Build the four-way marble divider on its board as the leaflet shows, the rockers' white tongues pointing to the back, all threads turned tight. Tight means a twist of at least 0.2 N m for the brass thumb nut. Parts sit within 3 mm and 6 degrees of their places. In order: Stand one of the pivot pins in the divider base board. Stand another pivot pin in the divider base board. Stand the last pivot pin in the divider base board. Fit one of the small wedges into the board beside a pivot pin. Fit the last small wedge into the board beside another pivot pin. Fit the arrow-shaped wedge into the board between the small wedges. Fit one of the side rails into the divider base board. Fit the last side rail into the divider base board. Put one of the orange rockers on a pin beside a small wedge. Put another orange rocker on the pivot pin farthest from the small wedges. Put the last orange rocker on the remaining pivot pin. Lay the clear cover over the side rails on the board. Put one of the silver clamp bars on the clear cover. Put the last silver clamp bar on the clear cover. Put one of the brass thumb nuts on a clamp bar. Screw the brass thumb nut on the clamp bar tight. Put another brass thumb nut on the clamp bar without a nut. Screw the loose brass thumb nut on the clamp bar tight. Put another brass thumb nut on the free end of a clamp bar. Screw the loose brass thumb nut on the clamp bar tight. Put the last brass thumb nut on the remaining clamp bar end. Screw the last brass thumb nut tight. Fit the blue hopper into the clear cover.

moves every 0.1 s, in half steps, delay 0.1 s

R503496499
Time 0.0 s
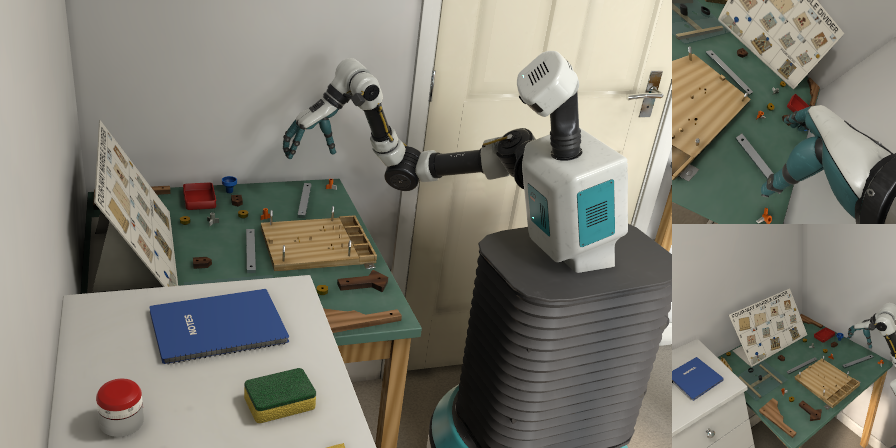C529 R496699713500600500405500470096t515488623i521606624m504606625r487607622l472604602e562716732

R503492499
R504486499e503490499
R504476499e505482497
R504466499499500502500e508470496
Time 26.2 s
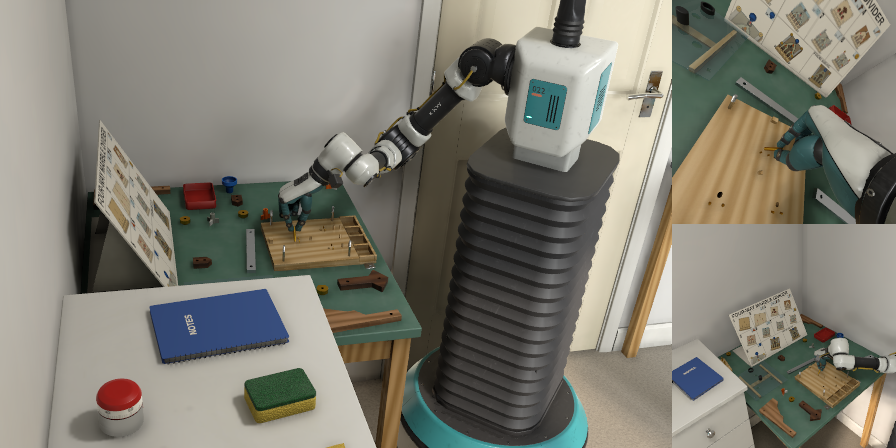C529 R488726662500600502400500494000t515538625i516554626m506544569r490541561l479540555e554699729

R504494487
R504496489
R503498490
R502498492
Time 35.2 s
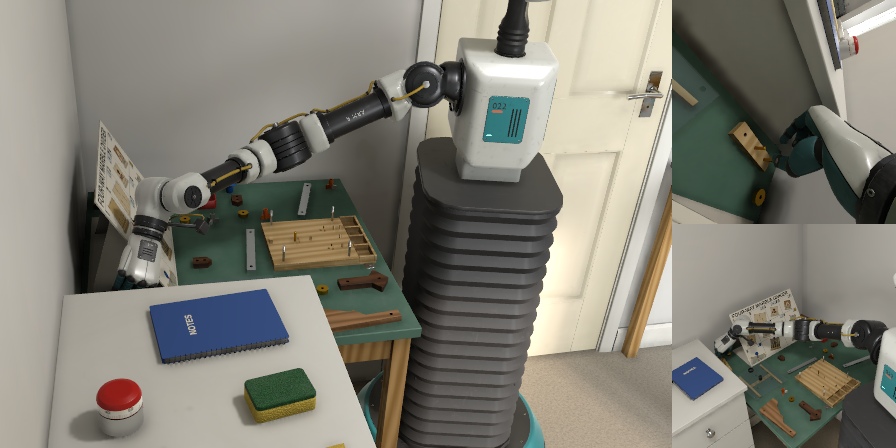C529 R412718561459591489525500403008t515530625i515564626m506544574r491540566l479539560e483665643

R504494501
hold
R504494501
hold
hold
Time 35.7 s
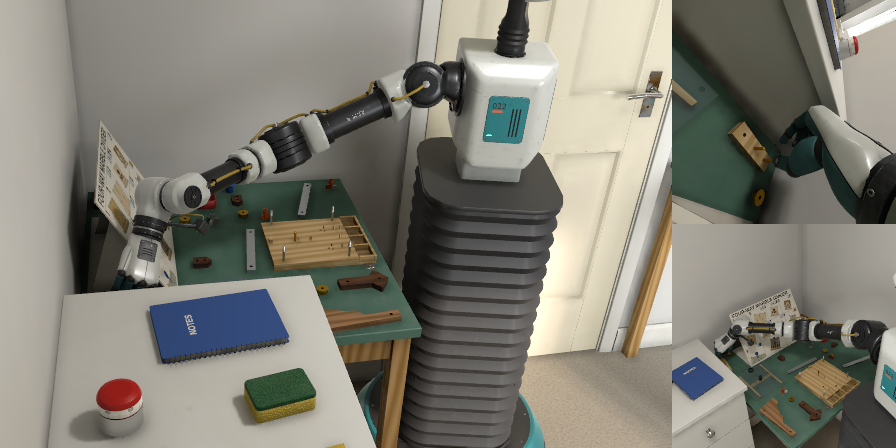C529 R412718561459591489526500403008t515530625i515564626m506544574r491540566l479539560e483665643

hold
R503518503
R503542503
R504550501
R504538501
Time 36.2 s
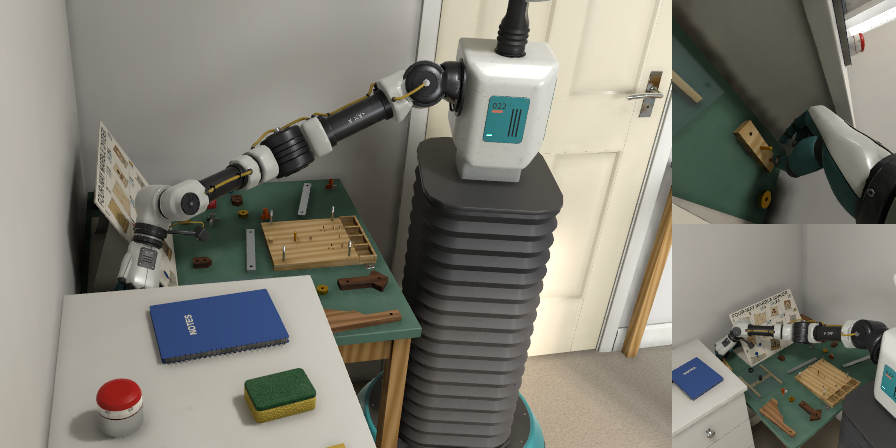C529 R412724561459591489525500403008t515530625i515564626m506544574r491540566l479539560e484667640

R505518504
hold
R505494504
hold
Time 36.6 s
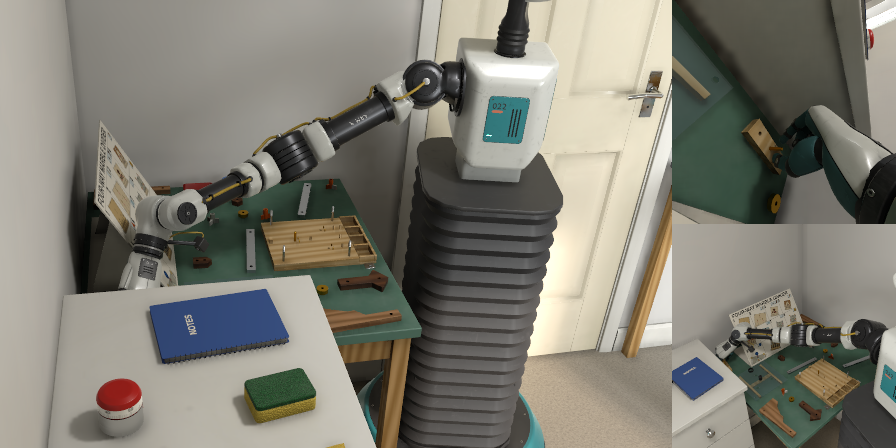C529 R412728561459591489526500403008t515530625i515564626m506544574r491540566l479539560e486668637

hold
Rt500505500i501495500
hold
Rt500505500i501494500
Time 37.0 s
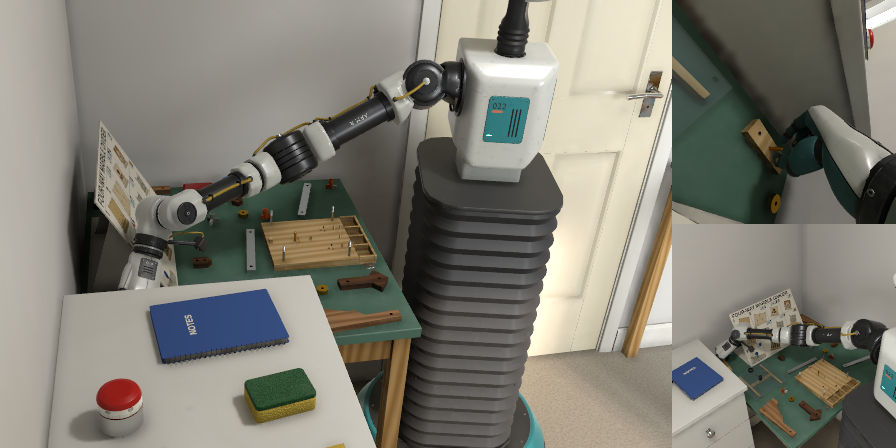C529 R412728561459591489525500403005t515532625i516561626m506544574r491540566l479539560e486668636

Rt500505500i500494500
Rt500505500i500495500
Rt500505500i501494500
Rt500502499i500497499
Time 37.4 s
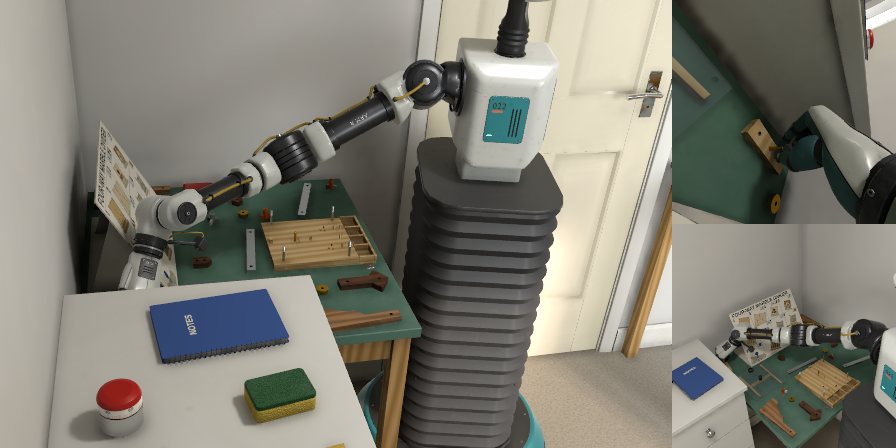C529 R412728561459591489525500403000t515537625i516556626m506544574r491540566l479539560e486668636

Rt501504498i501494498m500500498r499500498l500500498
Ri501494497m500500497r499500497
Ri501498498m500500497l500500497
Ri500499499m500500497r500500497
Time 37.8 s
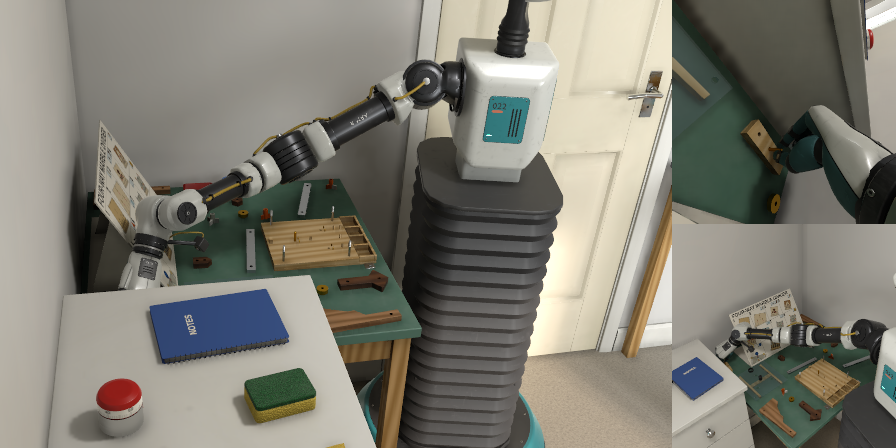C529 R412728561459591489525500403000t515535625i517552626m506544572r490540564l478539558e486668636

Rl501501498
hold
hold
Rt500505499m500500499r500501499l500500499
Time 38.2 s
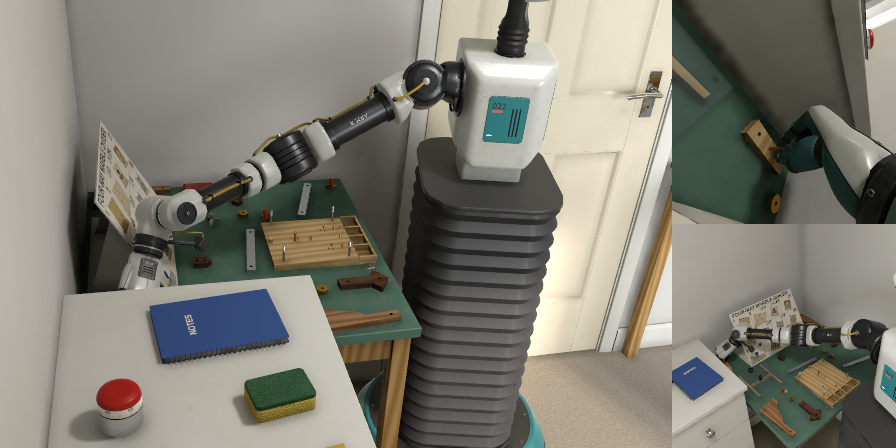C529 R412728561459591489525500403000t515537624i516555626m506544569r490540562l479540556e486668636

R505494504
hold
hold
R504458506
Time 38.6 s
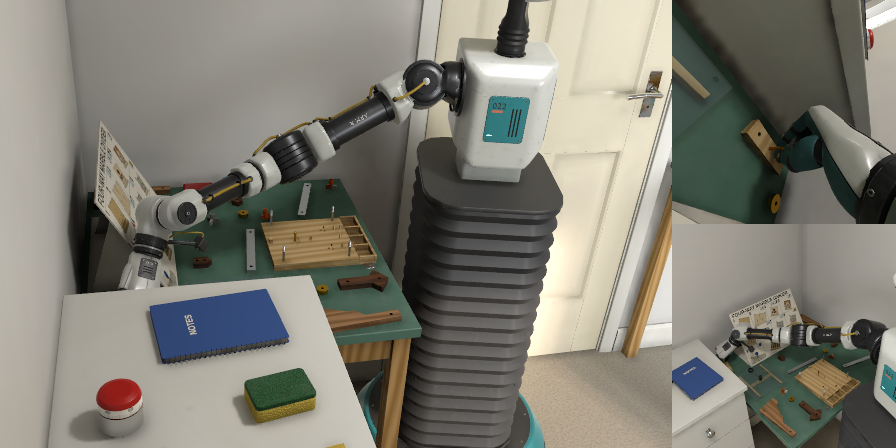C529 R412728561459591489525500403000t515538624i516555626m506544568r490541561l478540555e486668636

R504424508500504500500
R506412515500518500500
R513428519500532500500
R518450523500542500500
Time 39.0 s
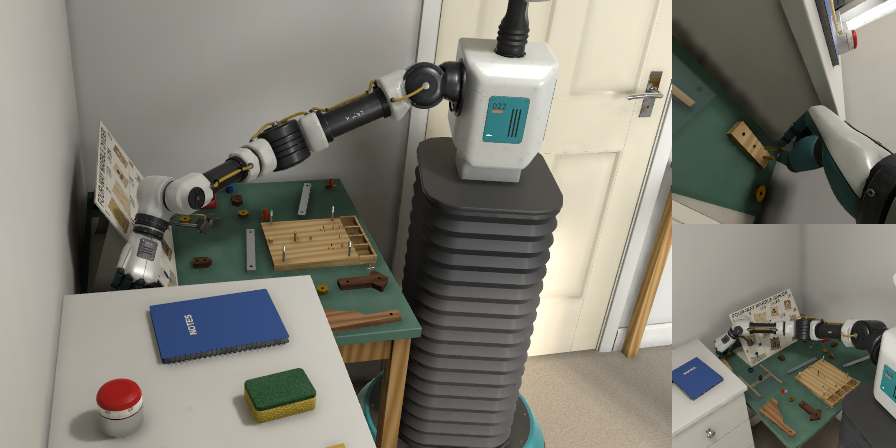C529 R412716562458591493518500402000t515538624i516555626m506544568r490541561l478540555e482665645

R518470523500546500500
R520484523498550499500
R520490523498556499500
R520494528498560499500
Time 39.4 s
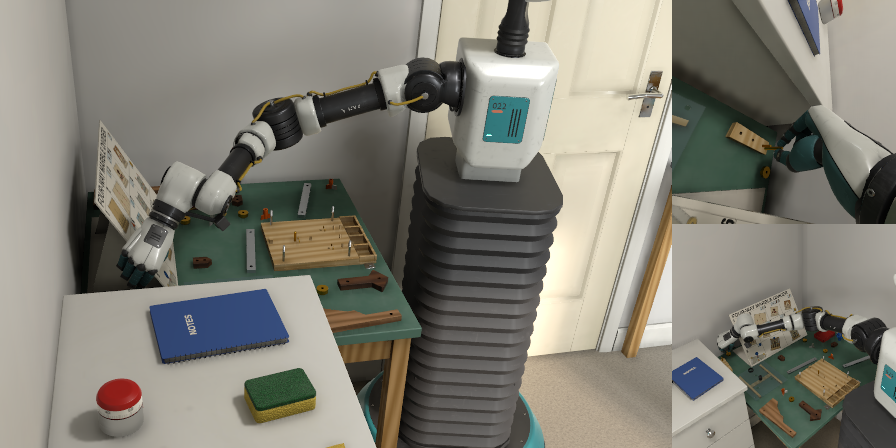C529 R415711567458590506487500401000t515538624i516555626m506544568r490541561l478540555e478658657

R522496530500564500500
R526496531500564500500
R532496529500564500500
R536496531500558500500
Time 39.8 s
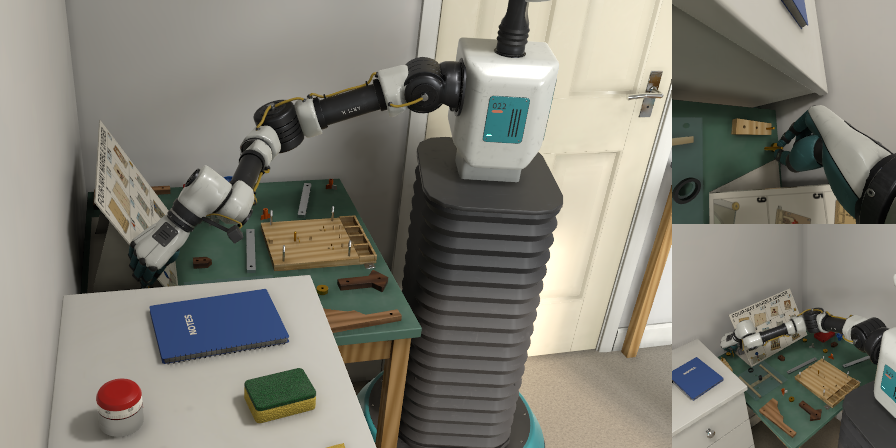C529 R419711573464591523446500416000t515538624i516555626m506544568r490541561l478540555e479660659

R541496530500538500500
R541494530500518500500
R536494526
R527496515e471384505
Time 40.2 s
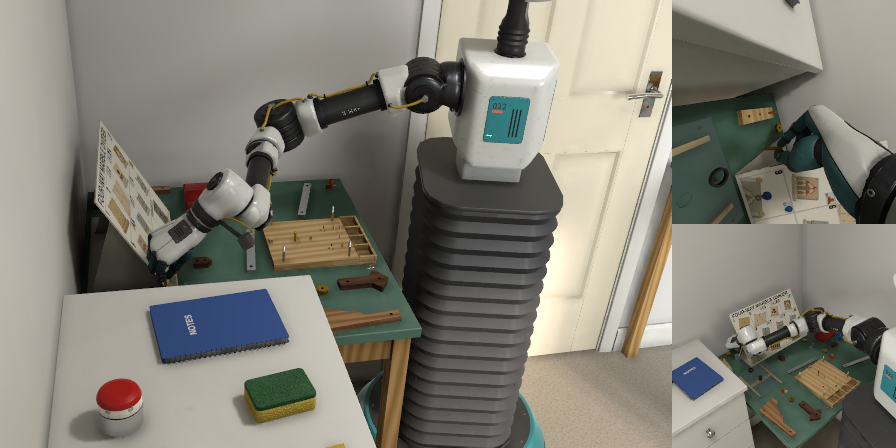C529 R427711579469590530429499430000t515538624i516555626m506544568r490541561l478540555e479660660

R517498506e485434493
R508498501e497480495
R502496501501500498500e501498498
R501496503
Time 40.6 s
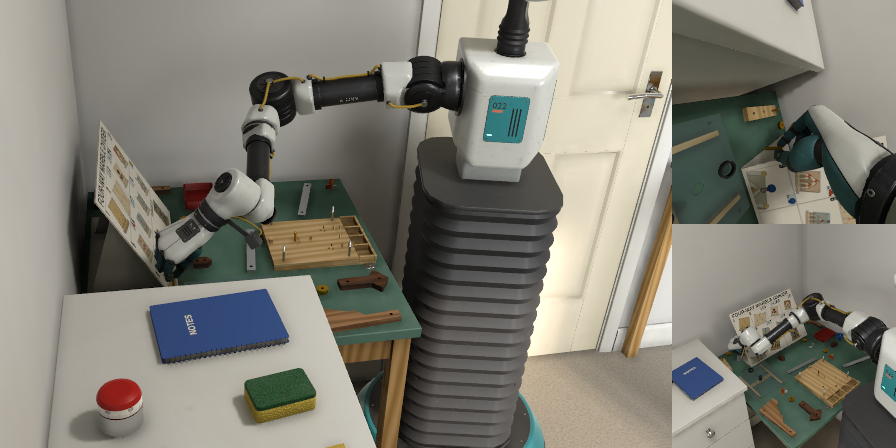C529 R429711580470591530429499430000t515538624i516555626m506544568r490541561l478540555e475645661

hold
hold
B498504492
B494510479
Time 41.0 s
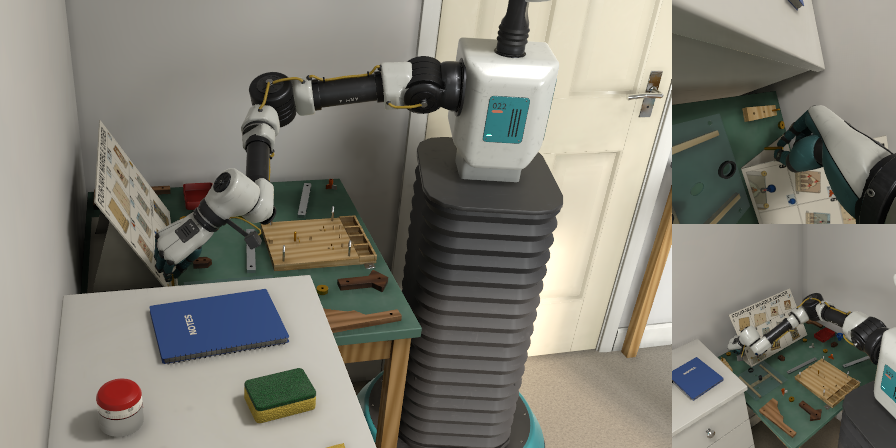C529 R429711580470591530429500430000t515538624i516555626m506544568r490541561l478540555e475645661

Rt502504499 B489518464
B485525451
B482531440
B480535432
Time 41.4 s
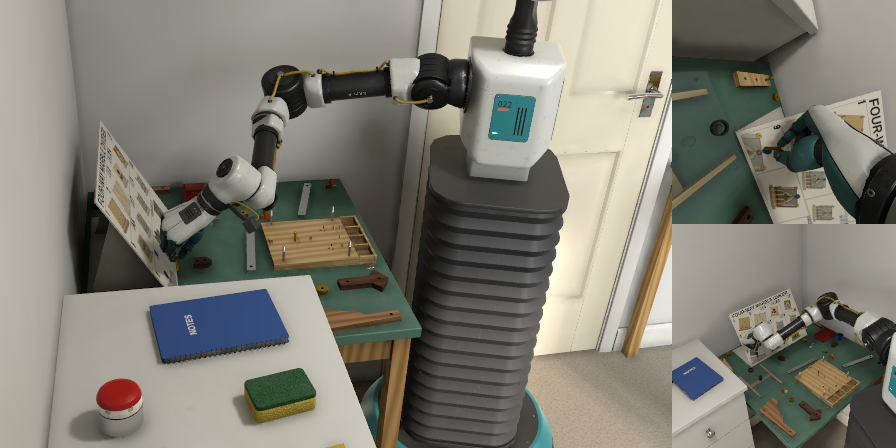C529 R429711604474591534421500439000t516538625i516555626m506544568r490541561l478540555e482645676

B478538425
B478539423
B479537426
B481535431
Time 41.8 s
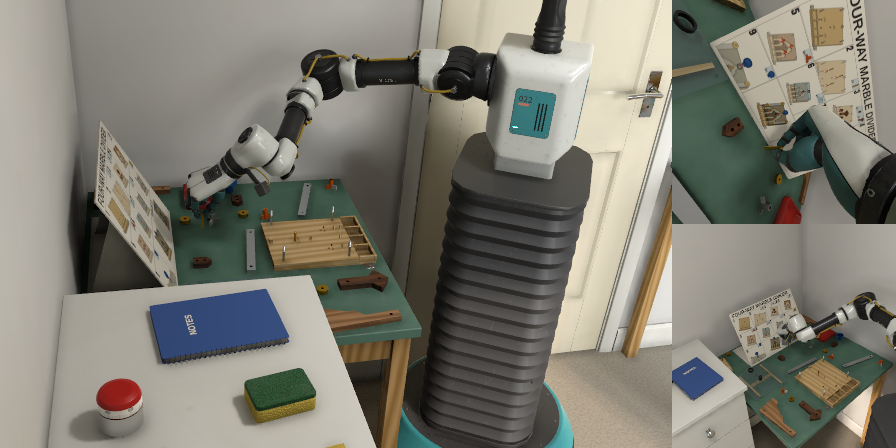C529 R436711650481591538410500456000t516538625i516555626m506544568r490541561l478540555e502645708

B483532438
B486525450
B489518463
B493511478
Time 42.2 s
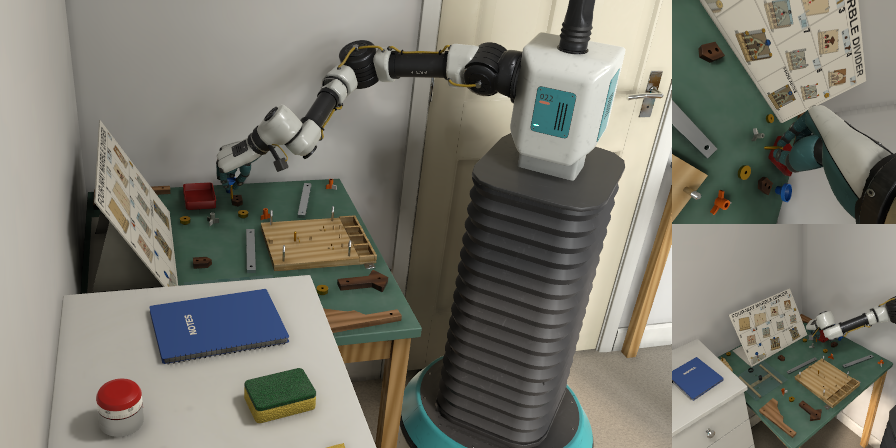C529 R449710684488591540404500472000t516538625i516555626m506544568r490541561l478540555e525645732

hold
Rt500505498i501495498
hold
hold
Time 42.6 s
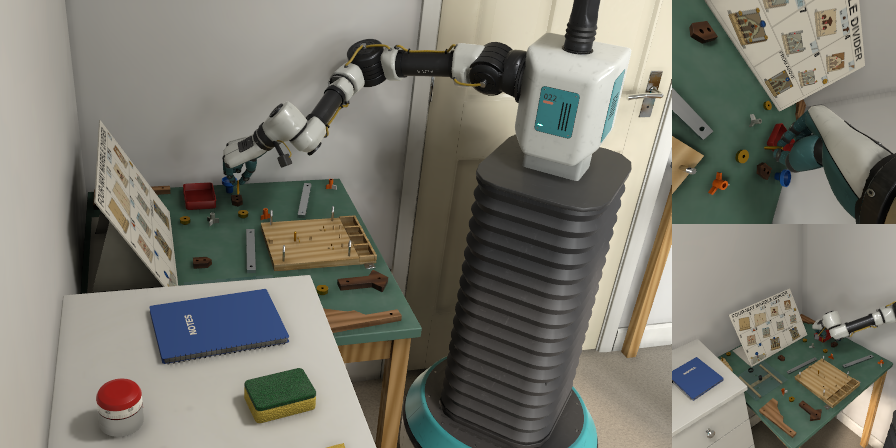C529 R451711689489591541403500475000t516538624i516555626m506544568r490541561l478540555e531645737

hold
hold
hold
hold
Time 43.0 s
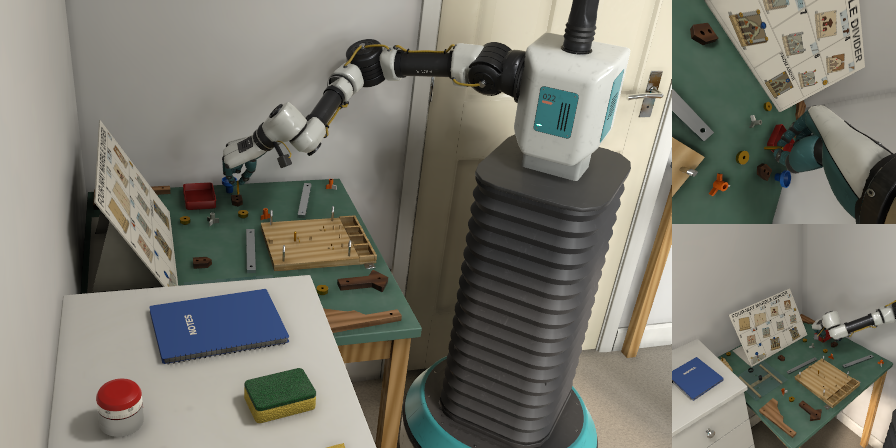C529 R451711689489591541403500474000t516538624i516555625m506544568r490541561l478540555e531645737

hold
Re496482499
R504496501e490454492
Re485430482
Re483422475
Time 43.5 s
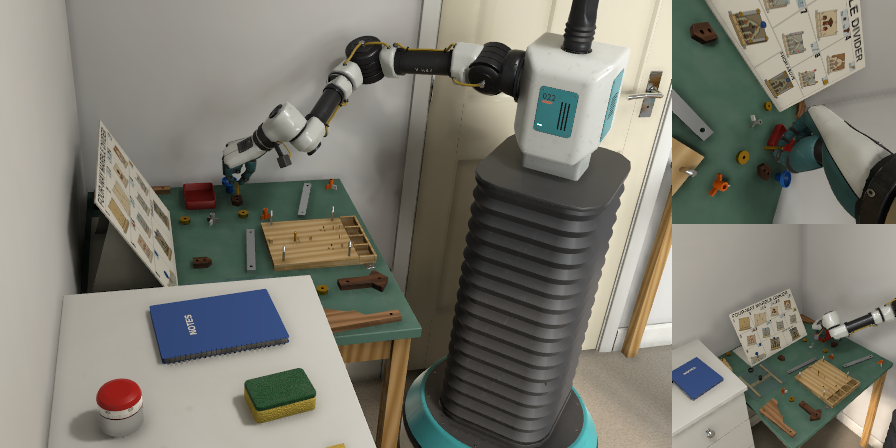C529 R451711689489591541403500474000t516538624i516555625m506544568r490541561l478540555e530642736

R504496501e483422469
Re483422463
Re483426456
Re483434455
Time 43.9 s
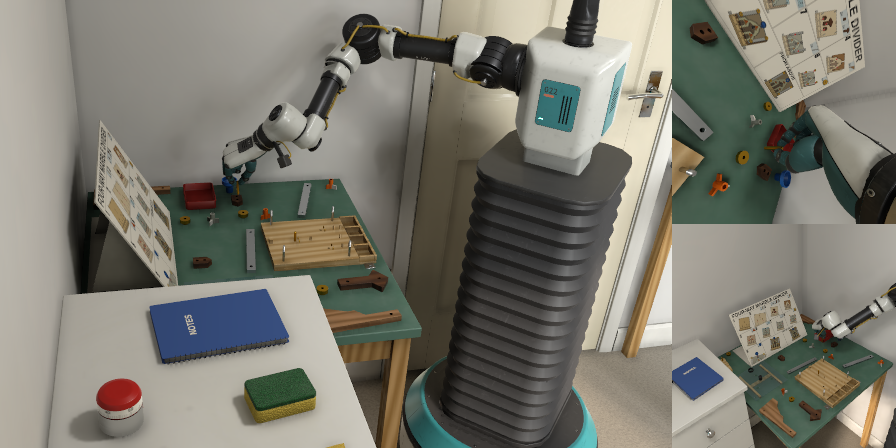C529 R451711689489591541403500474000t516538624i516555625m506544568r490541561l478540555e526627731

Re486442453
Re488450454
Re489458456
Re490466461
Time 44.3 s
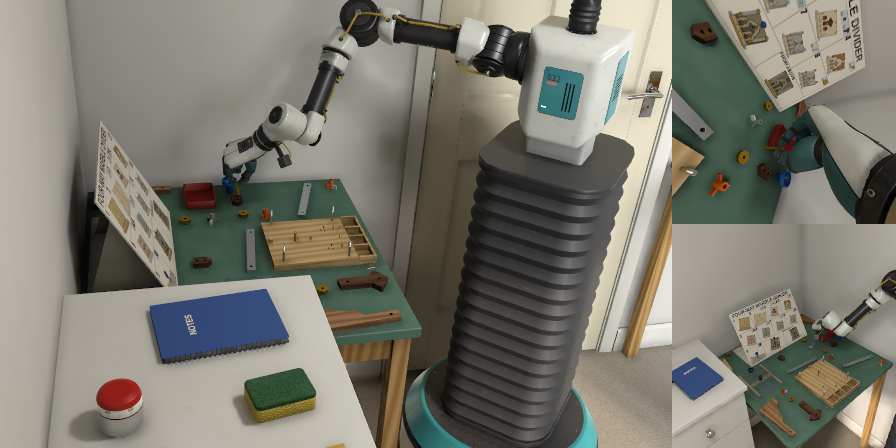C529 R451711689489591541403500475000t516538624i516555625m506544568r490541561l478540555e524615722

Re492474466
R503494499e494480473
Re496486480
hold
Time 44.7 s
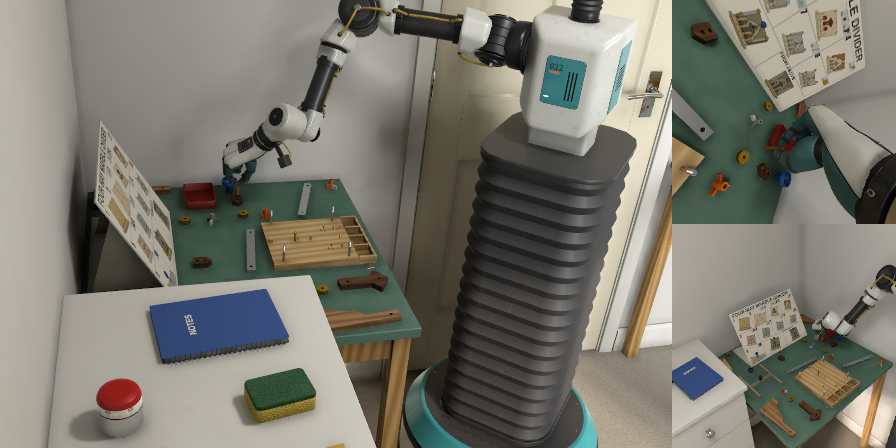C529 R451711689489591541403500474000t516538624i516555625m506544568r490541561l478540555e522608716

hold
R504496501
hold
hold
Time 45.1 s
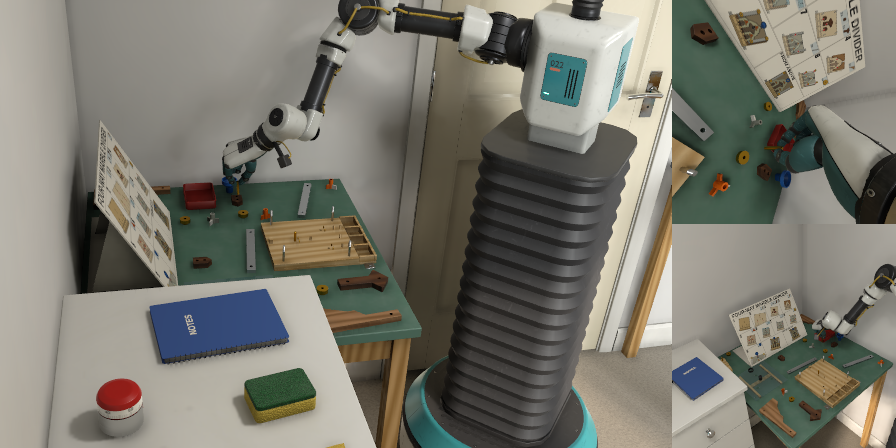C529 R451711689489591541403500474000t516538624i516555625m506544568r490541561l478540555e522608714

hold
Re497494484
Rt500504499e497488478
Re495486475
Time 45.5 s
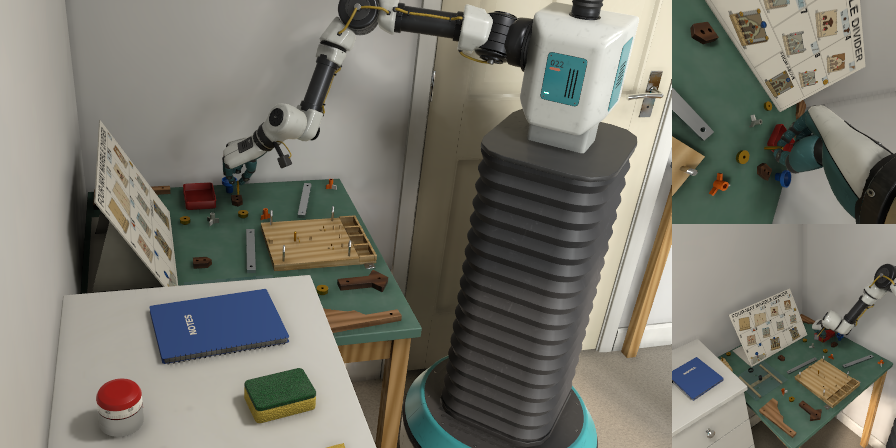C529 R451711689489591541403500474000t516538624i516555625m506544568r490541561l478540555e522607714

hold
hold
hold
hold
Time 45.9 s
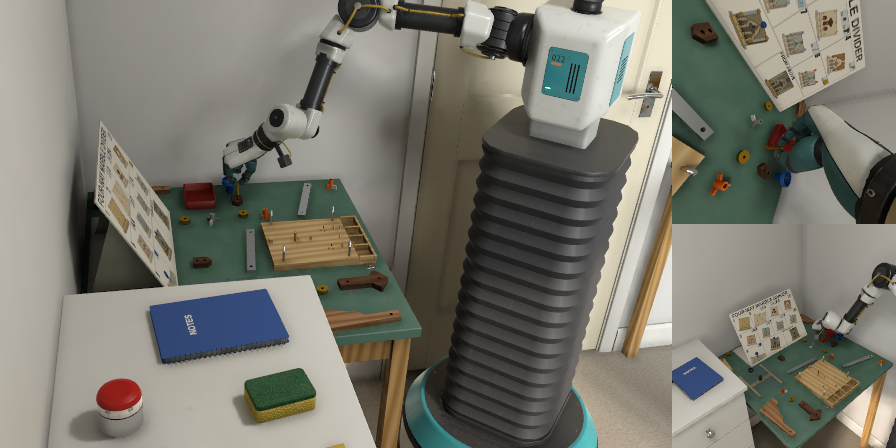C529 R451711689489591541403500474000t515537624i516555625m506544568r490541561l478540555e522605711

hold
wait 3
R504494501
hold
hold
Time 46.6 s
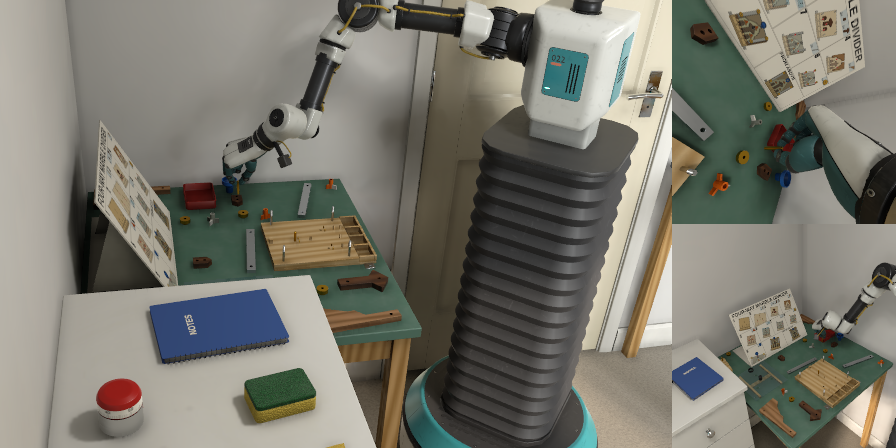C529 R451711689489591541403500474000t515537624i516555625m506544568r490541561l478540555e522605712

hold
B501502498
B505512492
B511527482
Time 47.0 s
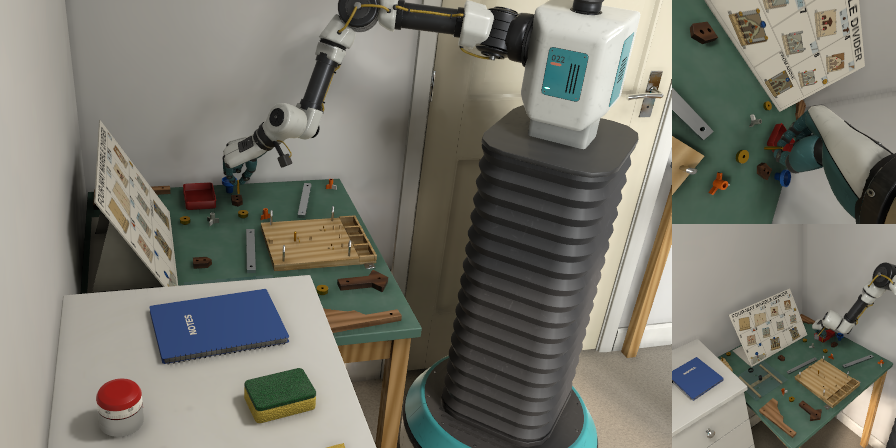C529 R451711690489591541403500475000t515537624i516555625m506544568r490541561l478540555e522605712

B518541472
B522548466
B522549465
B519544469
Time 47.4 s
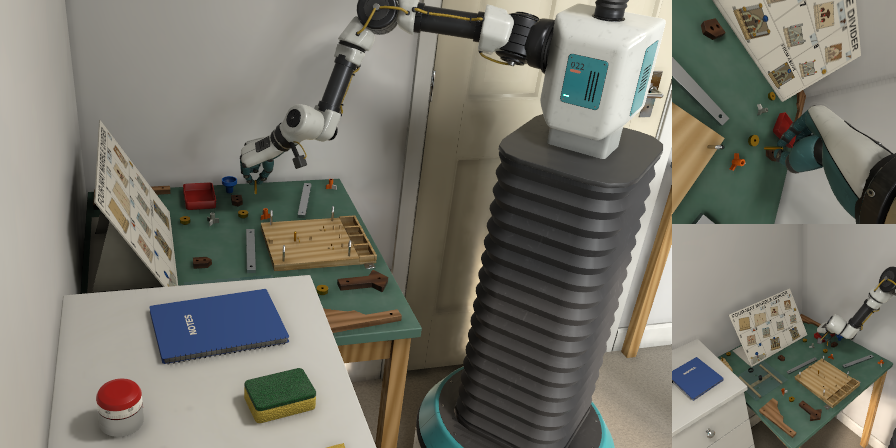C529 R464710689492591542402500483000t515537624i516555625m506544568r490541561l478540555e534605708

B514533477
B508517488
hold
hold
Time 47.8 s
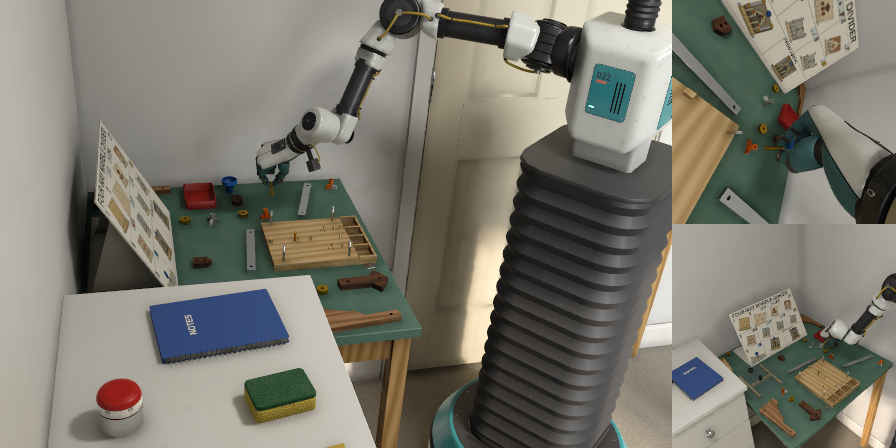C529 R472710688495590542401500488000t515537624i516555625m506544568r490541561l478540555e544606702

hold
R506492496
hold
hold
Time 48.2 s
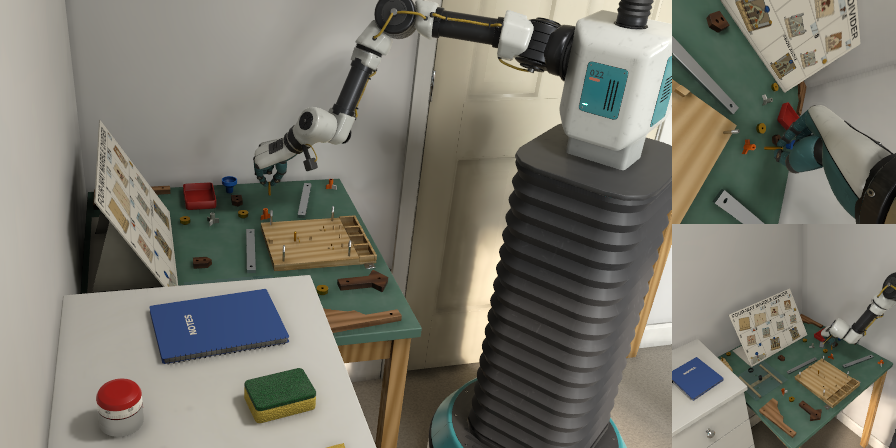C529 R471711690495591542401500488000t515537624i516555625m506544568r490541561l478540555e544605702

hold
hold
hold
hold
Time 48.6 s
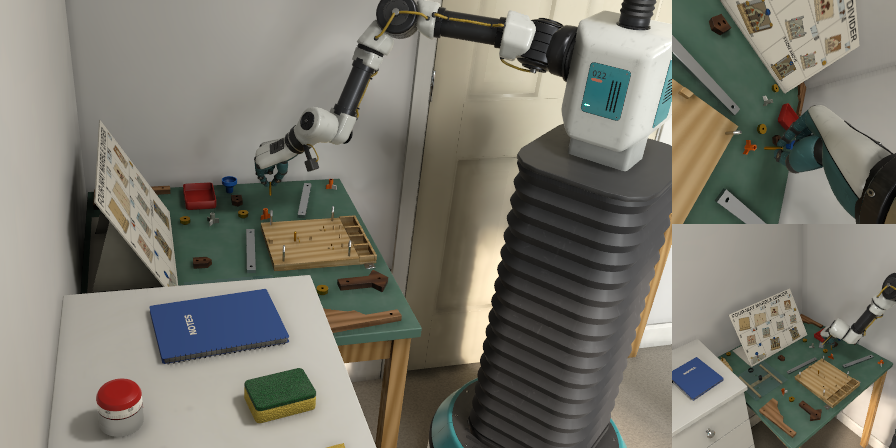C529 R471711689495591542401500488000t515537624i516555625m506544568r490541561l478540555e544605702

R525490481494502500500
R549484459485502499500
R567478444480502498500
R572478441478504497500
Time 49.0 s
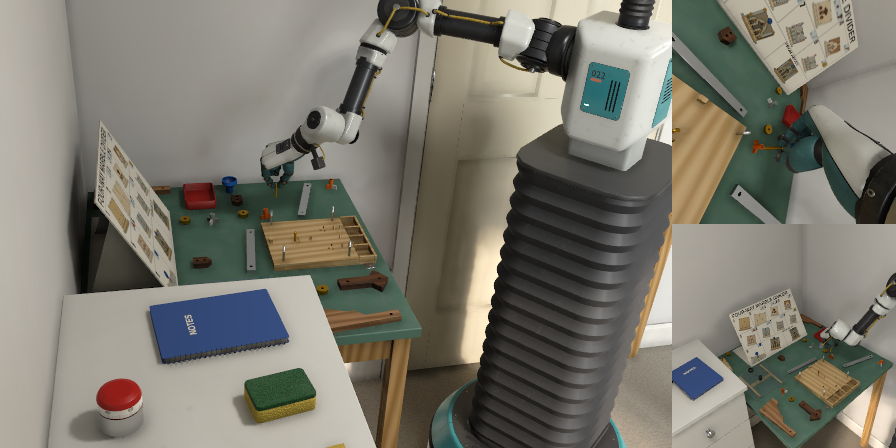C529 R477709684496593536401500489000t515537624i516555625m506544568r490541561l478540555e545605706

R574478440478504497500
R575480438477504499500
R575480438477504499500
R572480439476504496500
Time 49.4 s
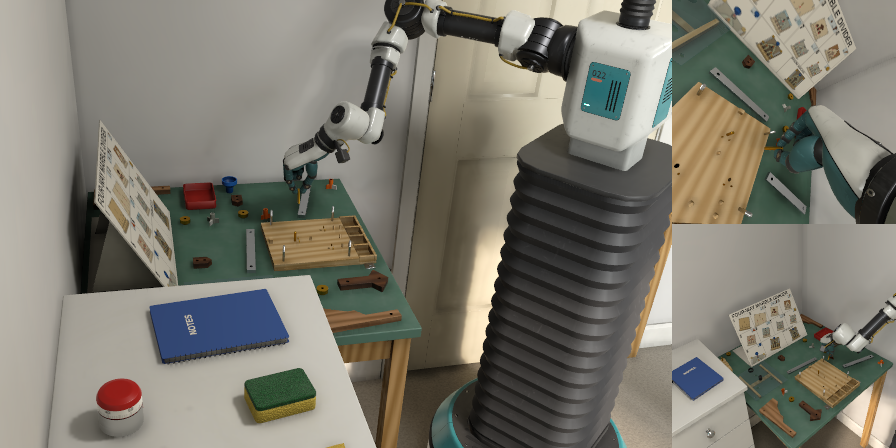C529 R491706671497598521400499492000t515537624i516555625m506544568r490541561l478540555e551608717

R570480441478502497500
R567482444480502498500
R555484453484502499500
R543488464486502498500
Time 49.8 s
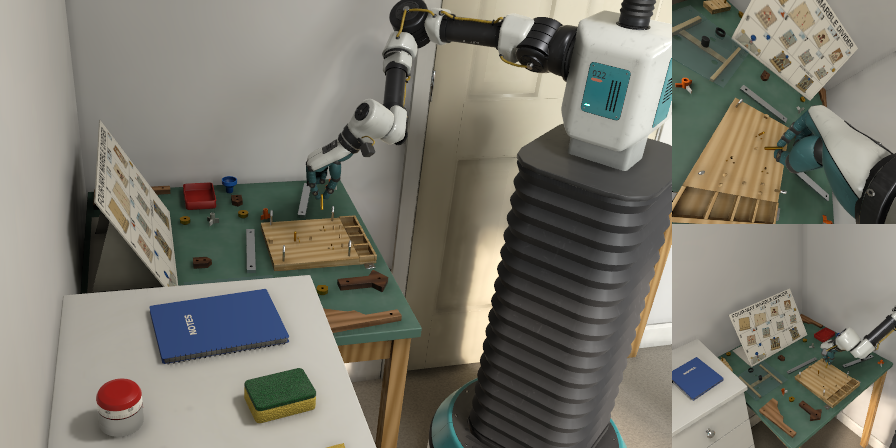C529 R505703659499600507400500494000t515537624i516555625m506544568r490541561l478540555e555615725

R524492478492502499500
hold
hold
hold
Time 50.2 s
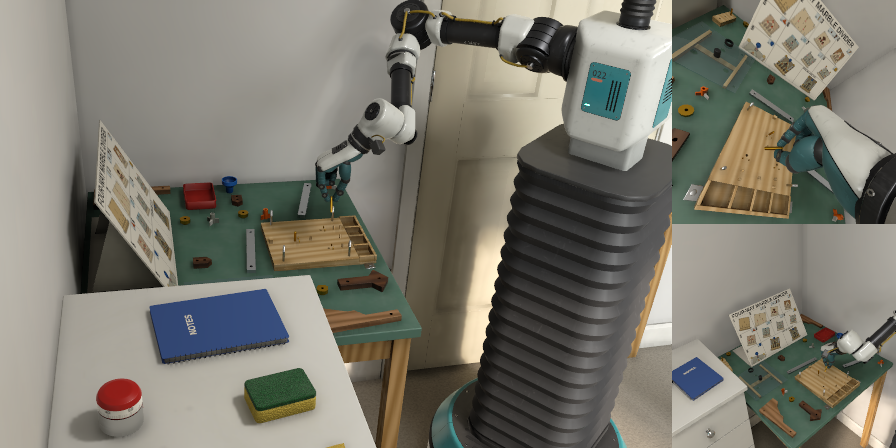C529 R509702656500600502400500495000t515537624i516555625m506544568r490541561l478540555e556617726

hold
hold
R499500496
R499502496
Rt502504499
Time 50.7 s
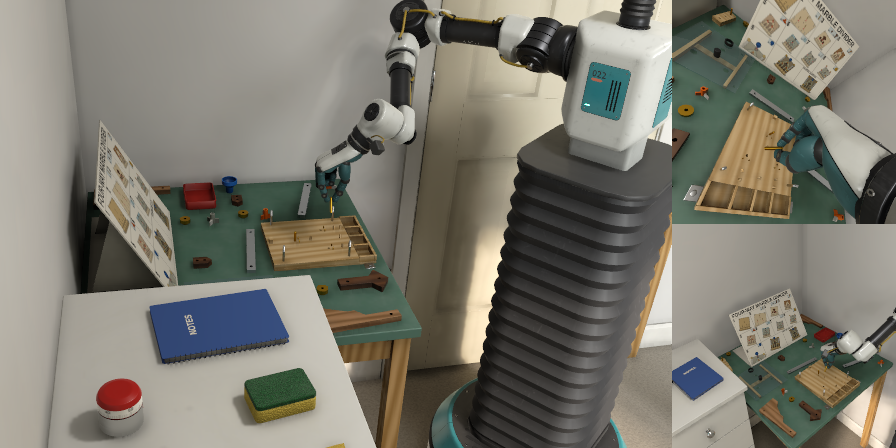C529 R508702656500600502400500495000t515537624i516555625m506544568r490541561l478540555e556616725

hold
hold
hold
R500496500
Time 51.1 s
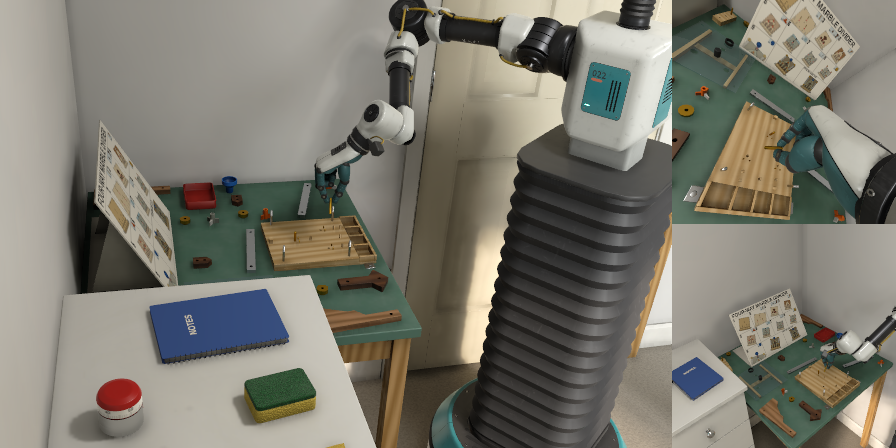C529 R508702655500600502400500495000t516537624i516555625m506544568r490541561l478540555e555614724

R497496503
R494494506499500502500
R492492510501502504500
R492492512500502506500
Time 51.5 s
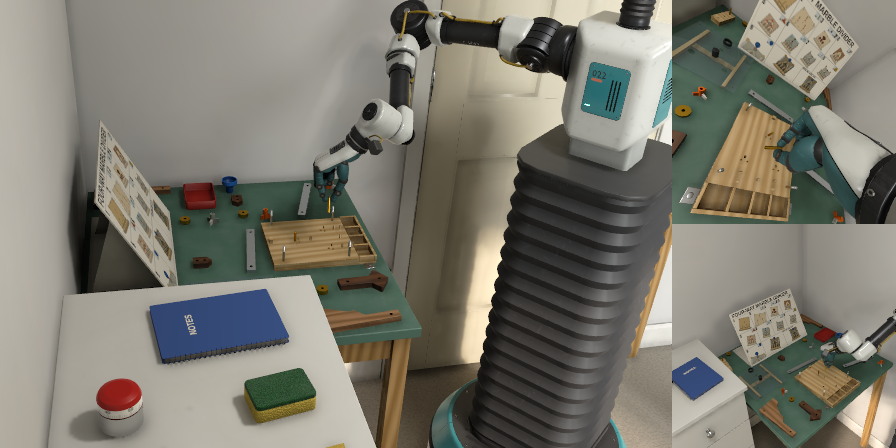C529 R507702657499600502400499495000t516537624i516555625m506544568r490541561l478540555e556617726

R491494514t500505499
R494500511499502504500e542584526
R498504508e538580512
R501506503502500501500e537578504
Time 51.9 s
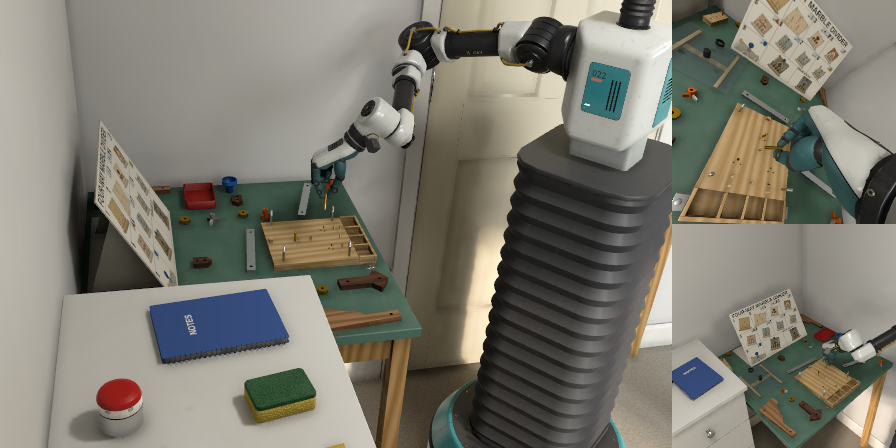C529 R505702659496600501400496497000t516537625i516555625m506544568r490541561l478540555e563631731

R506508496e542592495
R510510489501500498500e538586487
R511512485501498498500
R513512481499498496500
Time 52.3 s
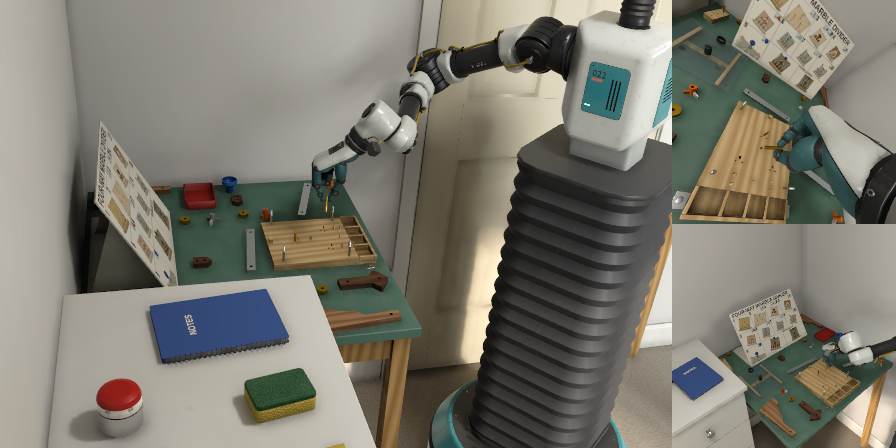C529 R507704659497600502400498496000t516537625i516555625m506544568r490541561l478540555e571647731

R510508482
R509504484499498497500
hold
R504500495
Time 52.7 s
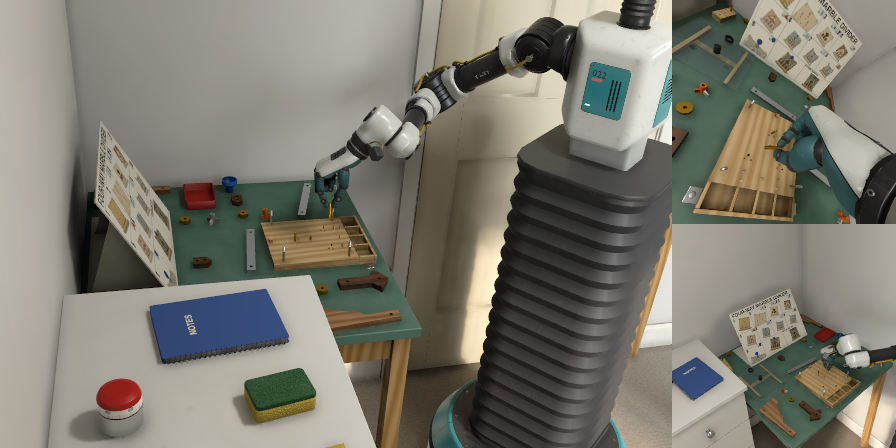C529 R508706656500600501400500495000t516537625i516555625m506544568r490541561l478540555e576659726

hold
hold
hold
R501504498
R501512496
